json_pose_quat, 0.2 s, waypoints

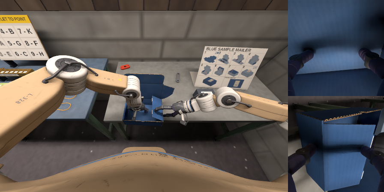R 335 -104 893, 11 72 -68, 3 68 73, 70, tips 0 -39 146, 0 48 147. L 389 34 819, 23 -4 -97, 15 99 -1, 72, tips 0 45 146, 0 -44 146. Base. Head 0 54. Camera 88 -3 1411, 58 0 -81, 0 -100 0
{"right": {"position": [0.335, -0.104, 0.893], "rotation": [0.043, 0.036, 0.916, 0.397], "gripper": 0.070, "thumb": [0.000, -0.039, 0.146], "index": [0.000, 0.048, 0.147]}, "left": {"position": [0.389, 0.034, 0.819], "rotation": [0.116, 0.074, 0.990, -0.012], "gripper": 0.072, "thumb": [0.000, 0.045, 0.146], "index": [0.000, -0.044, 0.146]}, "base": [0.000, 0.000, 0.000], "head": [-0.001, 0.948]}

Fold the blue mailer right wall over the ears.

{"right": {"position": [0.343, -0.097, 0.884], "rotation": [0.043, 0.037, 0.953, 0.299], "gripper": 0.077, "thumb": [0.000, -0.039, 0.145], "index": [0.000, 0.053, 0.147]}, "left": {"position": [0.388, 0.035, 0.809], "rotation": [0.114, 0.075, 0.991, -0.012], "gripper": 0.075, "thumb": [0.000, 0.044, 0.147], "index": [0.000, -0.048, 0.148]}}
